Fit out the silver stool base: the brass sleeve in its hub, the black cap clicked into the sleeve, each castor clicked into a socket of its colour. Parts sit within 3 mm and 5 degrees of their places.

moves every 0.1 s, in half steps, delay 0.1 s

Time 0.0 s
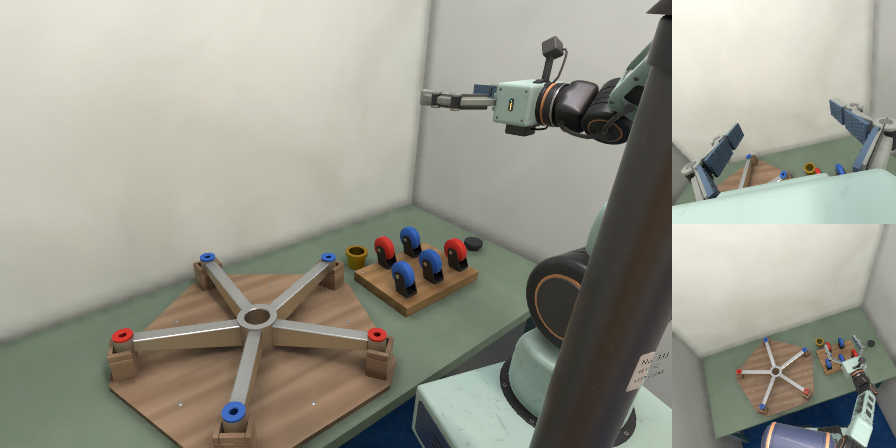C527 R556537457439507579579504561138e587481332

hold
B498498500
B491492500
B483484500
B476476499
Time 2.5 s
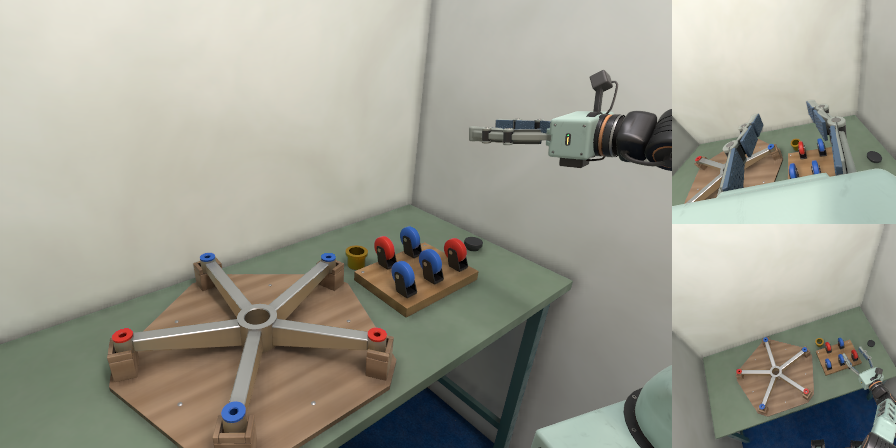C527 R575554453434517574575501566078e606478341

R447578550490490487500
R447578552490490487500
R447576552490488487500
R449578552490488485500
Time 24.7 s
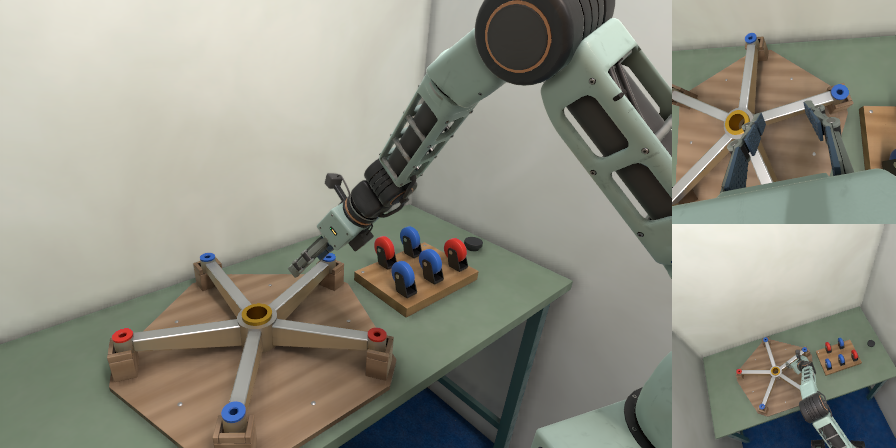C527 R495618450451578540562499578070e550502363

R589502560504520502500e507502521
R591504560504520502500e505506523
R589506562504522501500e503512525
R589508562504522501500e503514527
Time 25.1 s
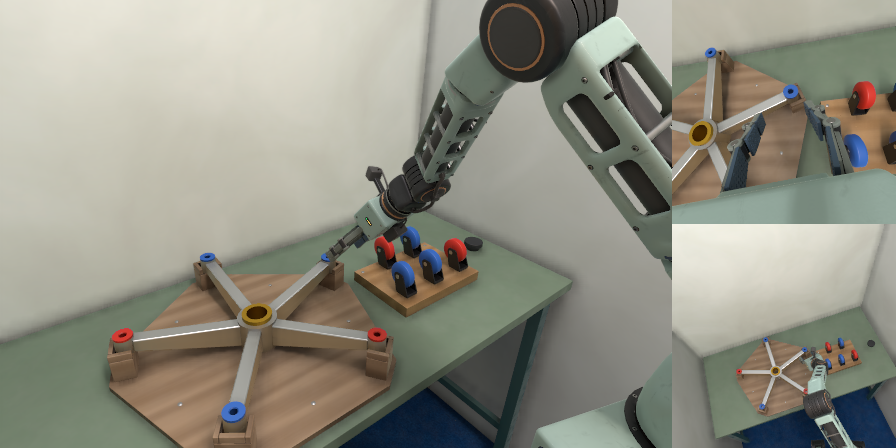C527 R515618463457576549573498568070e552503368

R587508562504522502500e502516529
R589508560504522501500e500518530
R587508560504522501500
R587510560504522502500
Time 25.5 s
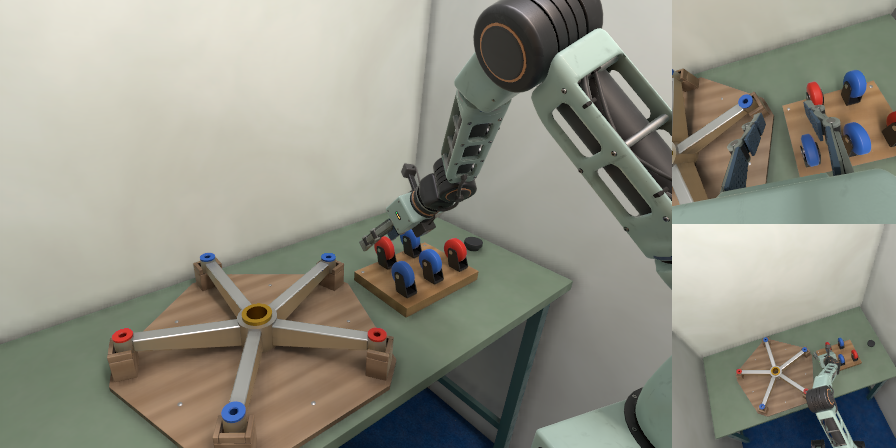C527 R534620476465574557584497555070e553506375

R589512562506524503500
R587512560506522501500
R587512560504522501500
R589514562504522502500e509534541
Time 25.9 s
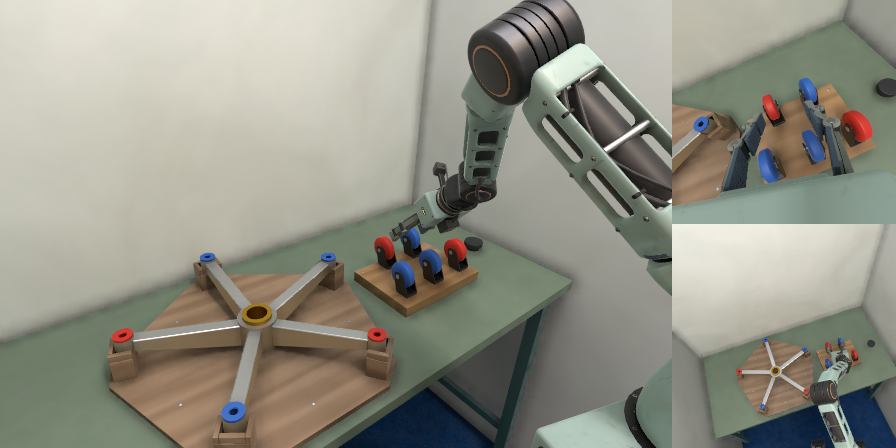C527 R554623489474572565592497540070e554512383

R589516562504522502500
R587516560504522501500
R587516560504522501500
R583520559504520502500
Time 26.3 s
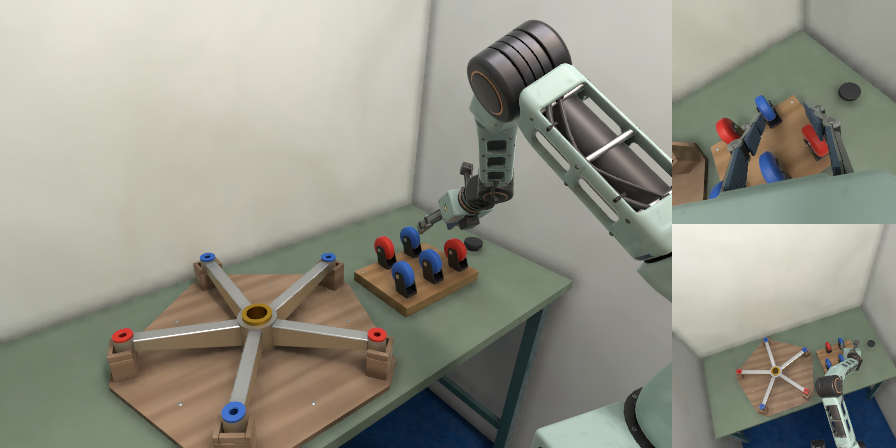C527 R573626503484570570597498524070e558519394

R585524561504520502500
R583526561504518501500e524552545
R581530561504518501500
R573536558504516501500
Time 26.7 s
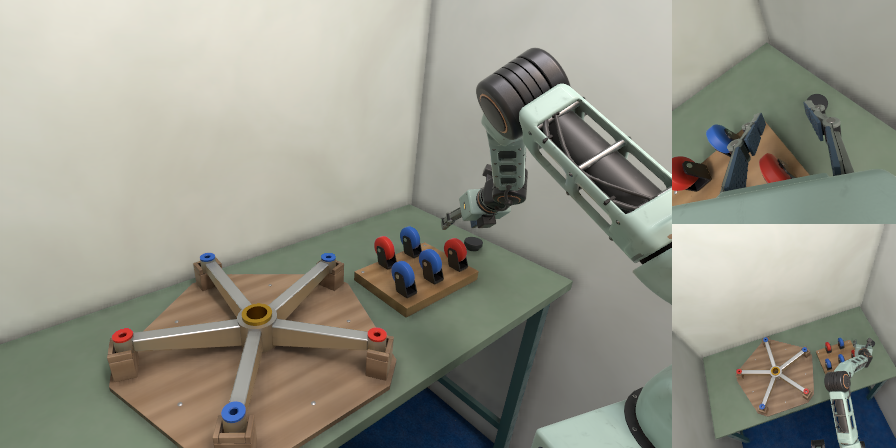C527 R592631516494568573600499510070e565528404

R564542551504514501500
R547542540504510501500
R525538527502506500500
R508526515
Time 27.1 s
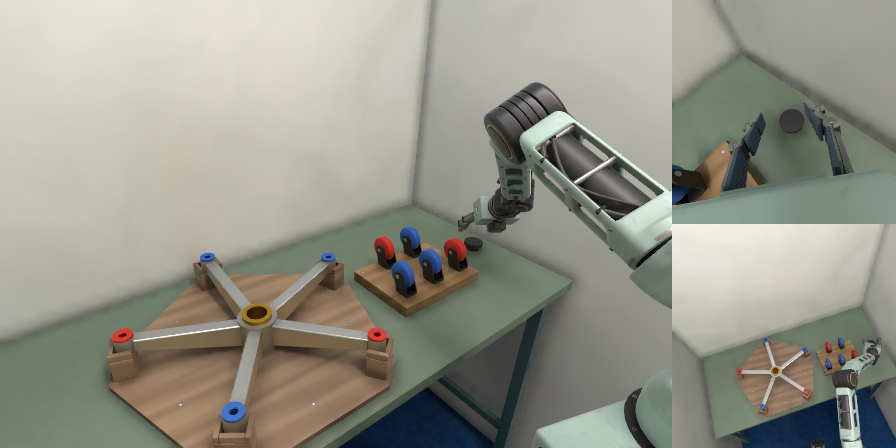C527 R606639527501566575600499499070e573540413

R501512506
hold
hold
hold
